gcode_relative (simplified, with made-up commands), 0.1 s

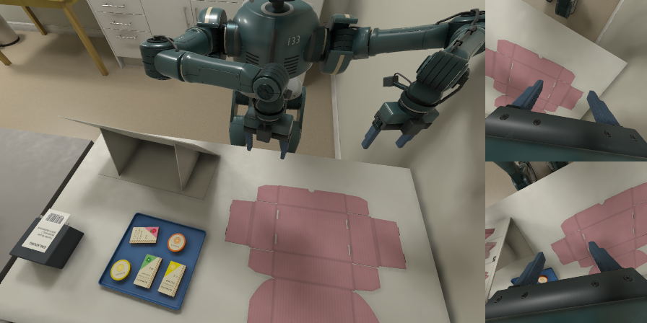R 458 15 228, 7 3 -100, 20 98 5, 84. L 415 319 254, 6 -4 -100, -21 98 -5, 85. Base. Camera 837 9 738, -54 -9 -83, -14 99 -1

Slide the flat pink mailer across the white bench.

T1 G91 G1 X18.6 Y-2.6 Z-12.3 A1.1 B-2.0 C-5.2 S48.7
T2 G91 G1 X22.4 Y6.2 Z-14.4 A-1.3 B-1.1 C5.5 S49.6
